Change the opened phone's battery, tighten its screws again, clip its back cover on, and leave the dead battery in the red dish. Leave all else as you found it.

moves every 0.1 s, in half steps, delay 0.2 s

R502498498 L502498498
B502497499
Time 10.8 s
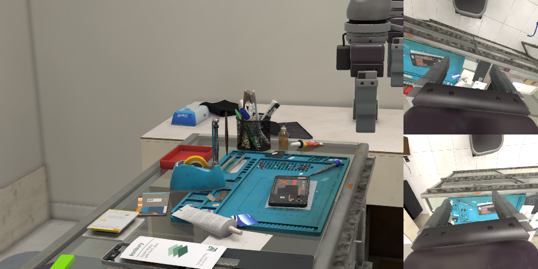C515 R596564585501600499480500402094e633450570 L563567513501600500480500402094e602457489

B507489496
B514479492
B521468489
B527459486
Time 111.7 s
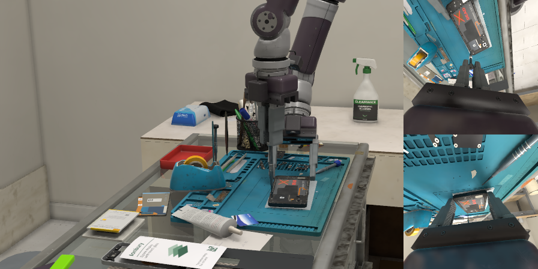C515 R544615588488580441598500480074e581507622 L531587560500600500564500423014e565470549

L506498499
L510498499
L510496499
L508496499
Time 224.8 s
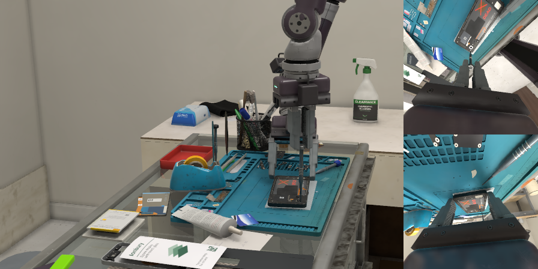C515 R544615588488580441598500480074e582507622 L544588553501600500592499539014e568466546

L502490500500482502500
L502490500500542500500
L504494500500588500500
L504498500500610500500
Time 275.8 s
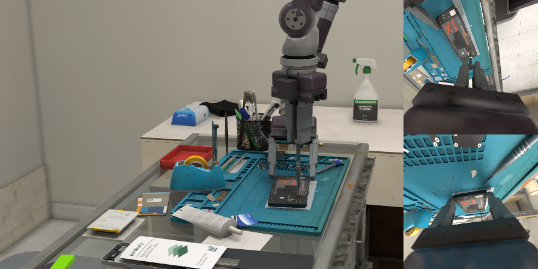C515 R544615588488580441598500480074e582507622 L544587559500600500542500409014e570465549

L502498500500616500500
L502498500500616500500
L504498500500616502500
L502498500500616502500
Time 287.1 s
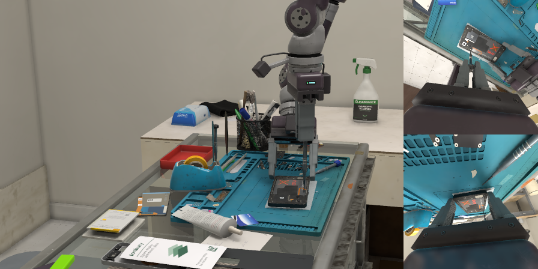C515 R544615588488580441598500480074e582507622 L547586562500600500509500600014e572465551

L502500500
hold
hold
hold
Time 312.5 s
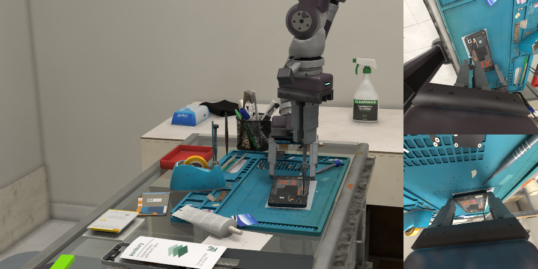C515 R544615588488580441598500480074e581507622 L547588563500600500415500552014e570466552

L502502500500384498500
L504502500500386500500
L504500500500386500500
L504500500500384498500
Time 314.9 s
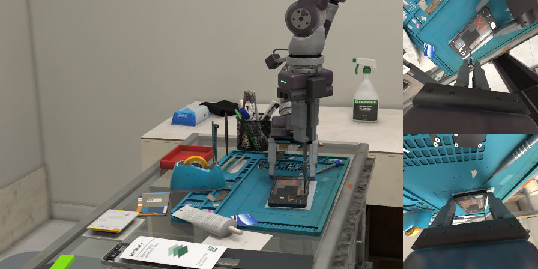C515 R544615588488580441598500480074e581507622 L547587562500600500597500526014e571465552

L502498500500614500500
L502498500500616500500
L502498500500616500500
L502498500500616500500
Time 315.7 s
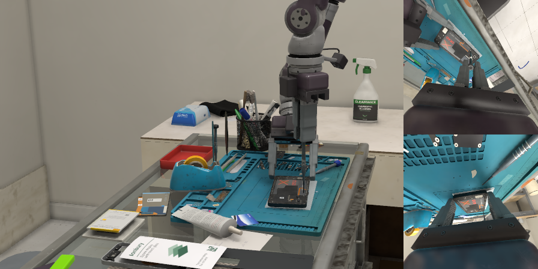C515 R544615588488580441598500480074e581507622 L547587562500600500516500401014e571465552

L502498500500616500500
L504498500500616500500
L504498500500616502500
L502498500500614502500
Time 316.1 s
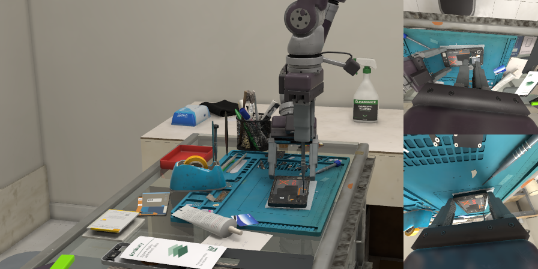C515 R544615588488580441598500480074e581507622 L547587563501600500438501422014e571465552

L502498500500616500500
L502498500500616500500
L504500500500616502500
L504498500500614502500
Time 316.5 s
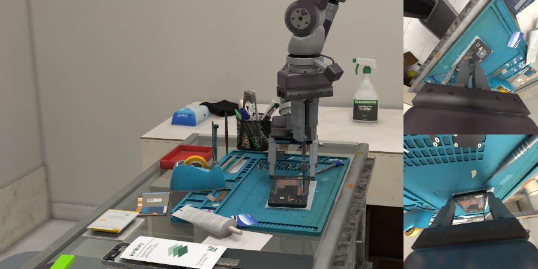C515 R544615588488580441598500480074e581507622 L547587563501600500400501494014e571465552

L504498500500616500500
L502498500500614500500
L502498500500616502500
L502498500500614502500
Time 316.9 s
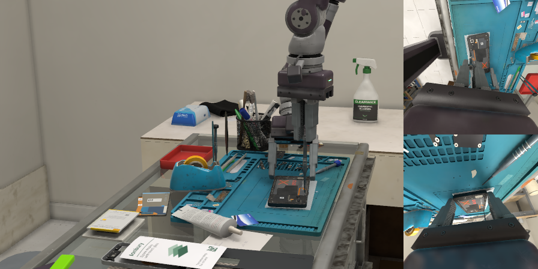C515 R544615588488580441598500480074e581507622 L547587563501600500428500570014e571465552

L504498498500614500500
L502498498500608500500
L502500500500568500500
L502500500500528500500
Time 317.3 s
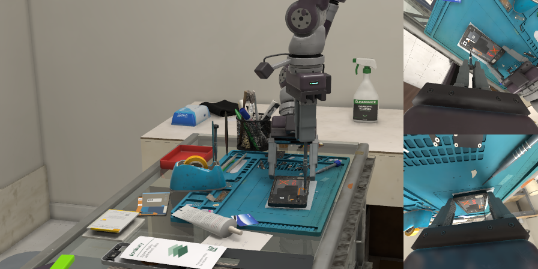C515 R544615588488580441598500480074e581507622 L547587562500600500501500600014e571465552

hold
hold
hold
L502502502
L500504502
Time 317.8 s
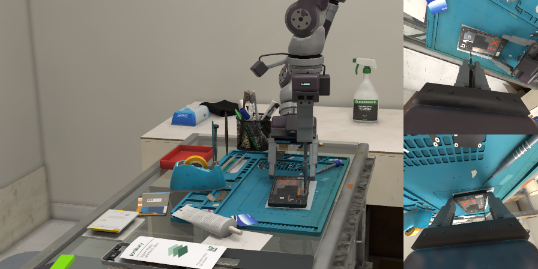C515 R544615588488580441598500480074e581507622 L547587562501600500513500599014e571465552

L500506500
L502504500
hold
hold
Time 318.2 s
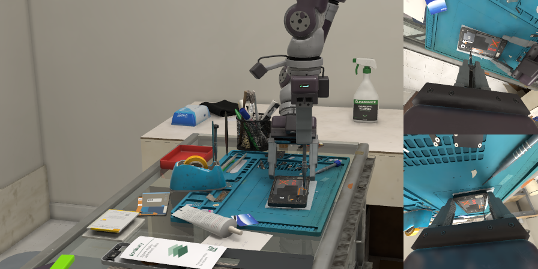C515 R544615588488580441598500480074e581507622 L547588563501600500513500599014e570466552

hold
L502502500500494500500
L502502498500454500500
L502502498500412500500
L502502498500388500500
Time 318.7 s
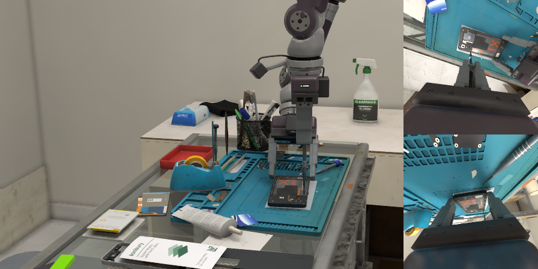C515 R544615588488580441598500480074e581507622 L546588563500600500509500600014e570466553

L502502498500384500500
L502502498500382500500
L502502498500384500500
L504502498500384500500
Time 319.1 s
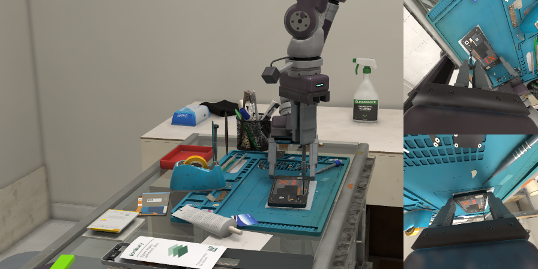C515 R544615588488580441598500480074e581507622 L546588562500600500436500577014e570466552

L504502498500384500500
L504502498500382500500
L504502498500382498500
L504502498500384498500
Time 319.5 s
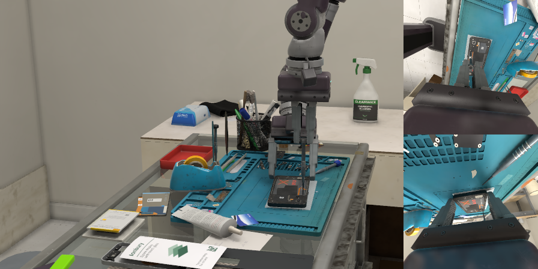C515 R544615588488580441598500480074e581507622 L546588562500600500400500504014e570466552

L504502500500384498500
L504502500500384500500
L504502500500384500500
L504502500502384500500
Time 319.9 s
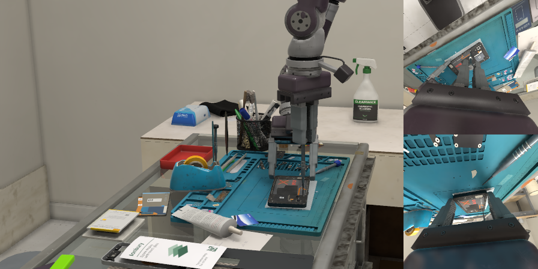C515 R544615588488580441598500480074e581507622 L547588562500600500438500421014e570465552

L504502500502384500500
L504502500502384500500
L502502500500384498500
L502502500500384498500
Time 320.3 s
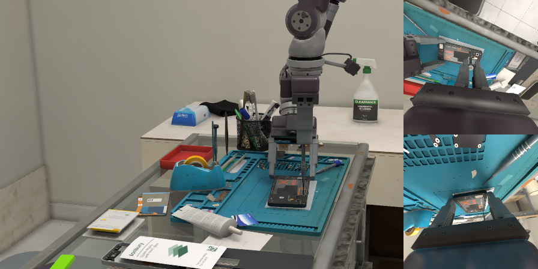C515 R544615588488580441598500480074e581507622 L547588562500600500506500400014e570465552

L504502500500384500500
L504502500500384502500
L504502500500382500500
L502502500502382500500
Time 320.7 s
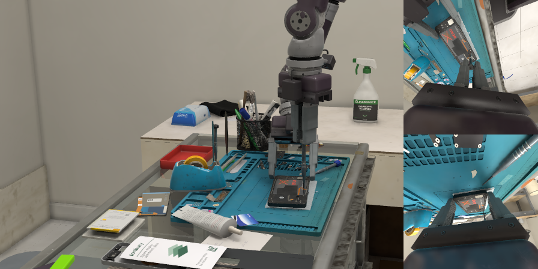C515 R544615588488580441598500480074e581507622 L547588562500600500578500437014e570465553

L502502500502384500500
L502502500500384500500
L502500500500390500500
L502498500500430500500
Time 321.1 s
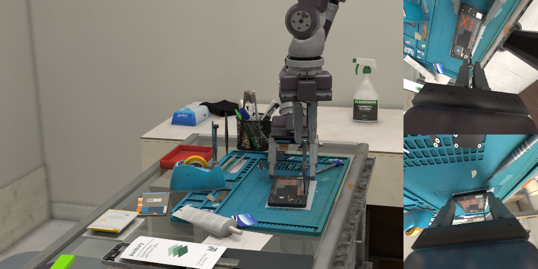C515 R544615588488580441598500480074e581507622 L547588562501600500599499516014e570465552

L502494500500480500500
L502492500500542502500
L504494498500588502500
L504498498500610500500
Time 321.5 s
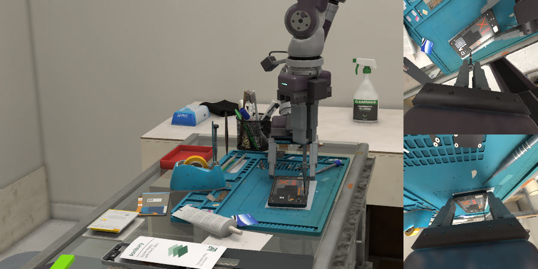C515 R544615588488580441598500480074e581507622 L547587562501600500587499550014e570465552

L504500500500614500500
L502498500500614500500
L502498500500614500500
L502498498500616500500
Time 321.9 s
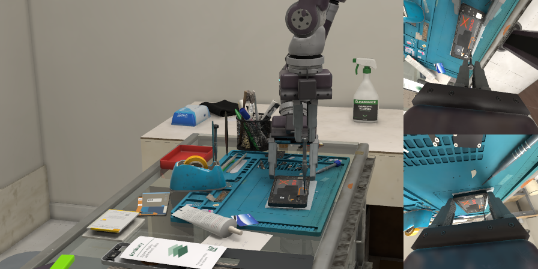C515 R544615588488580441598500480074e581507622 L547587562500600500597500474014e570465552

L502498498500616500500
L502498500500616502500
L502498500500614502500
L502498500500616500500
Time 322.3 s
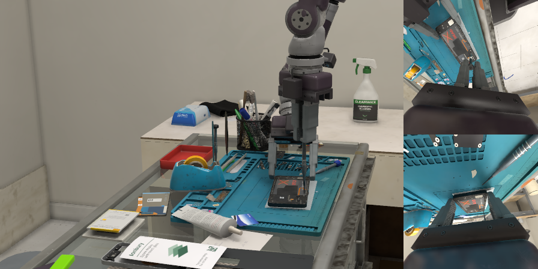C515 R544615588488580441598500480074e581507622 L547587562501600501546500411014e571465552

L502498500498614500500
L500500500498614502500
L502500500500614502500
L502498500500614500500
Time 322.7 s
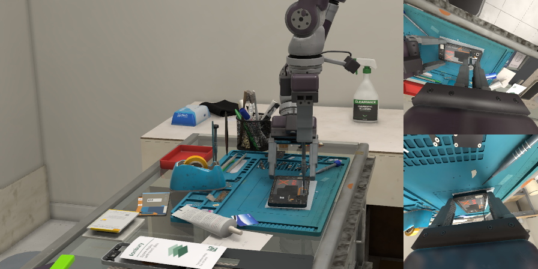C515 R544615588488580441598500480074e581507622 L547587562500600500465500406014e571465552

L502498500500614500500
L502498500500616500500
L502498500500616502500
L502498500500616502500
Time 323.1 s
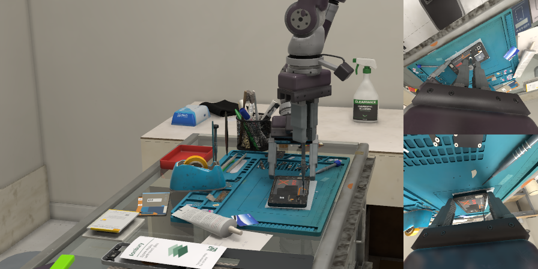C515 R544615588488580441598500480074e581507622 L547587562500600500407501463014e570465552

L502498500500616500500
L502498500500616500500
L502498500500616502500
L504498500500616502500
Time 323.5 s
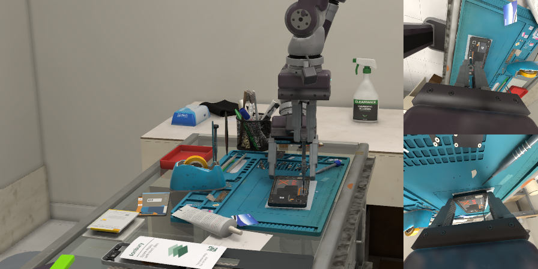C515 R544615588488580441598500480074e581507622 L546587562501600500410500544014e570465552

L504498502500616502500
L504498502500614500500
L502498500500608500500
L502500500500568500500
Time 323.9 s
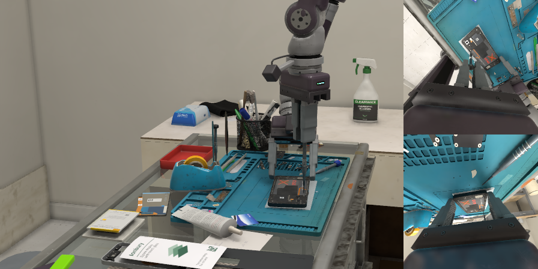C515 R544615588488580441598500480074e581507622 L547587562500600500473500596014e571465552

L502500500500526500500
hold
hold
hold
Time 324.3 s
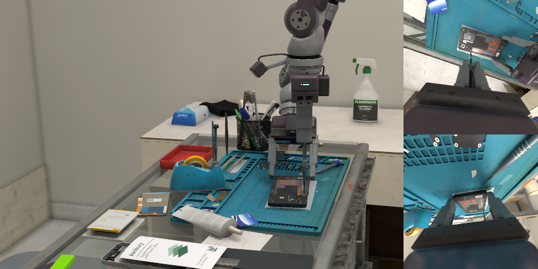C515 R544615588488580441598500480074e581507622 L547587563501600500514500599014e571465552

L502504498
L502506498500494500500
L502504498500456500500
L500502498500412502500
L500502498500388500500
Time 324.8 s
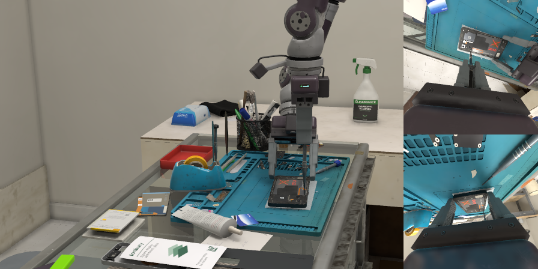C515 R544615588488580441598500480074e581507622 L547588562501600500509500600014e570466552

L500502498500382500500
L500502498500384500500
L500502498500384500500
L502502498500384500500
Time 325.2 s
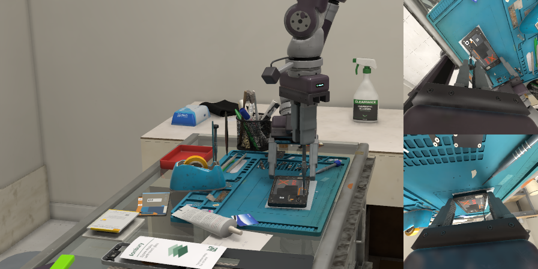C515 R544615588488580441598500480074e581507622 L546588562500600501436500577014e570466552

L502502498500384500500
L502502496500384500500
L502502496500384500500
L502502498500384500500
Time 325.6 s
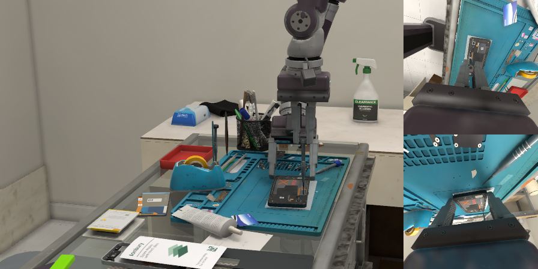C515 R544615588488580441598500480074e581507622 L546588562500600501400500504014e570466552

L504502498500384500500
L504502498500382500500
L504502498500382500500
L502502500500384498500
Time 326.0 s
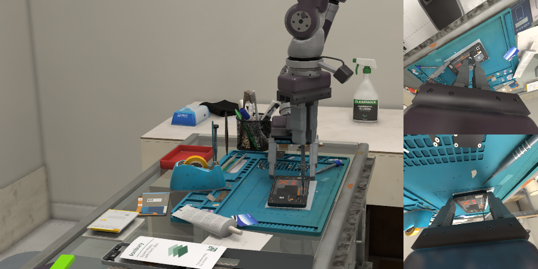C515 R544615588488580441598500480074e581507622 L547588561500600501430500429014e570465552

L502502500500384500500
L502502500500384500500
L504502500500384500500
L504502500500384500500
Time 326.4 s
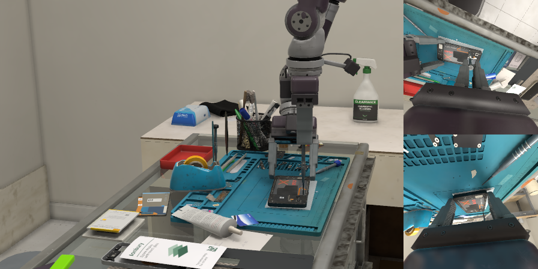C515 R544615588488580441598500480074e581507622 L547588561500600500506500400014e570465552

L504502500500384500500
L502502500500384500500
L502502500500384500500
L502502500500382500500
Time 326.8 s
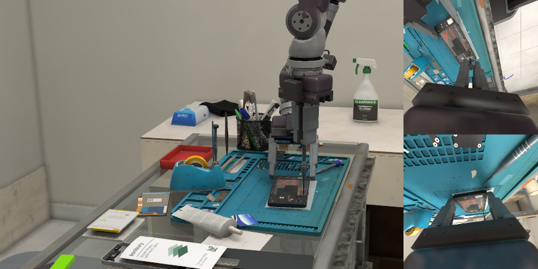C515 R544615588488580441598500480074e581507622 L547588562500600500578500437014e570465552

L502502502500382500500
L502502502500382500500
L502500500500392500500
L502496500500430500500
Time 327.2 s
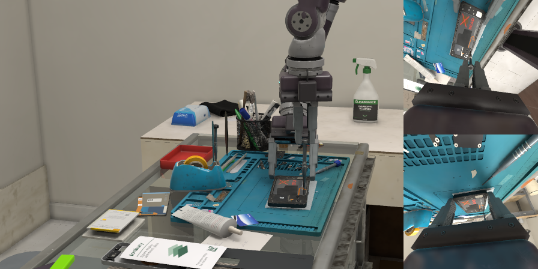C515 R544615588488580441598500480074e581507622 L547588562501600500599499516014e570465552

L502492500500480502500
L502492500500542502500
L504496498500588500500
L504498498500610500500
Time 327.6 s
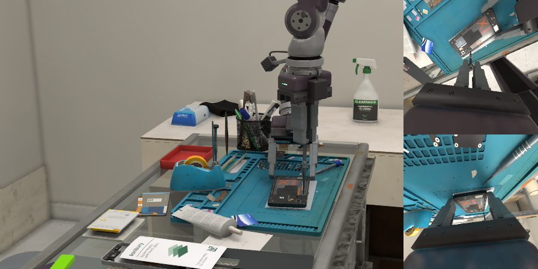C515 R544615588488580441598500480074e581507622 L547587562500600500587500550014e570465552

L502498498500614500500
L502498498500614500500
L502498498500614500500
L502498500500614500500
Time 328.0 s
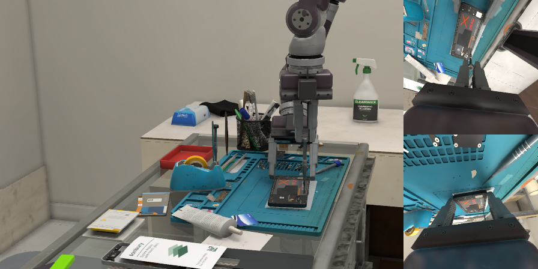C515 R544615588488580441598500480074e581507622 L547587562500600500596500474014e570465552

L502498500500616500500
L502498500500614500500
L500498498500614502500
L500498498500616502500
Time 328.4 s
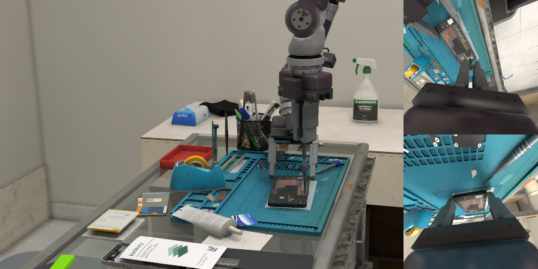C515 R544615588488580441598500480074e581507622 L547587561501600500545500411014e570465552

L502498500500616500500
L502498500500614500500
L500500500500614502500
L500500502500616502500
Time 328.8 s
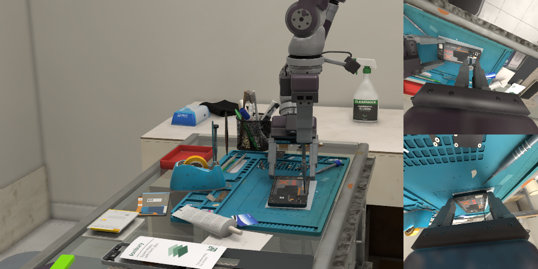C515 R544615588488580441598500480074e581507622 L547587561501600500465501406014e570465551

L502498502498614500500
L502498500498616500500
L502498500500614502500
L502498502500614502500
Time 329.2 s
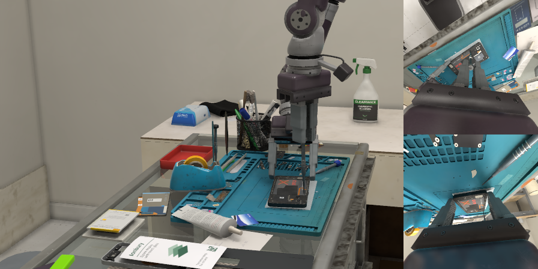C515 R544615588488580441598500480074e581507622 L546587561501600500407501463014e570465552

L502498502500616500500
L502498500500614500500
L504498500500614500500
L504498500500614502500
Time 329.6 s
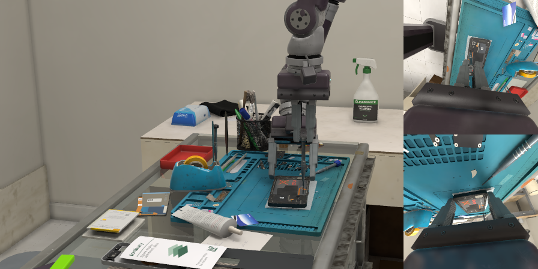C515 R544615588488580441598500480074e581507622 L546587562501600500411501545014e570465552

L504498502500616500500
L504498502500616500500
L504498500500608500500
L502500500502568500500
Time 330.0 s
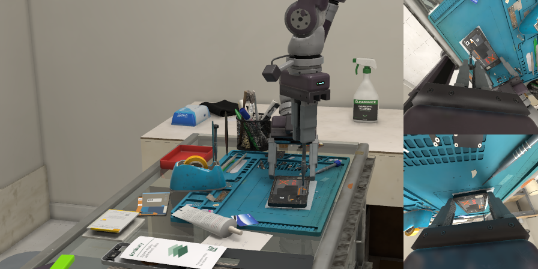C515 R544615588488580441598500480074e581507622 L547587562501600500473500596014e570465552

L502500500
L502500500500504500500
hold
hold
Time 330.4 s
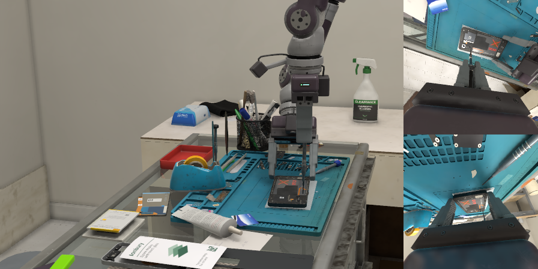C515 R544615588488580441598500480074e581507622 L547587562501600501513499599014e570465552

hold
L506500503
L508500505
L506502503
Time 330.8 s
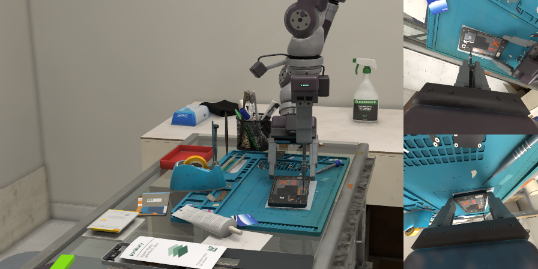C515 R544615588488580441598500480074e581507622 L547587562501600500513500599014e570465552

L504502502
L502502500
hold
hold
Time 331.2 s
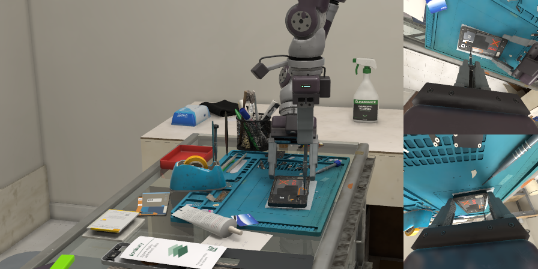C515 R544615588488580441598500480074e581507622 L547588563501600500513500599014e570466553

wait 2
L504500500500494500500
L502500500500456500500
L502500502500414500500
L502500502500392500500
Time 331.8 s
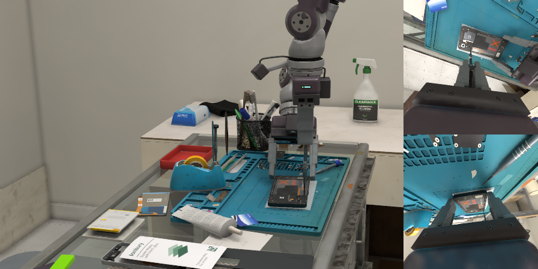C515 R544615588488580441598500480074e581507622 L547588563501600500501500600014e570466553

L502498502500388500500
L502498500500390500500
L500500500500390500500
L500500500500388500500
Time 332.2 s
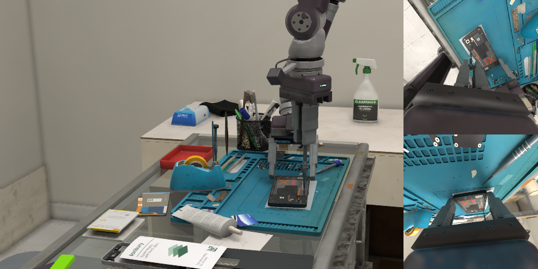C515 R544615588488580441598500480074e581507622 L547588563500600501429500571014e570466553

L500498500500388500500
L500498500500388500500
L500500500500388500500
L502500500500388498500
